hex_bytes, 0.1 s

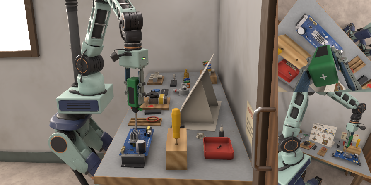R -32 356 1175, -1 100 1, -78 -1 62, 41. Base. Camera 556, -1 28 96, 100 5 0

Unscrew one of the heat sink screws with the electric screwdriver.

80D8067F6800800800C53800800800
